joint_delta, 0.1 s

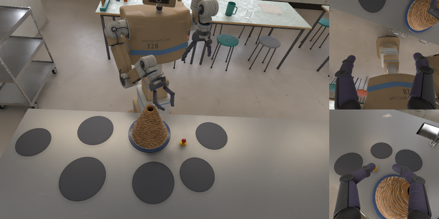R joints 37 -4 -19 114 2 -94 97, 553 -133 262, 81 18 -55, 22 -97 1, 37, tips 0 -27 146, 0 26 146. L joints 155 -16 -146 63 -41 86 -94, 399 72 412, 1 0 -100, 0 -100 0, 126, tips 0 75 146, 0 -74 147. Torso joints 578. Base. Camera 1115 -416 994, -57 28 -77, 35 93 8

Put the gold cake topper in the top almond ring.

R519501448394512593539499t500499501i500501501 L500500500500500500500500 B500500500
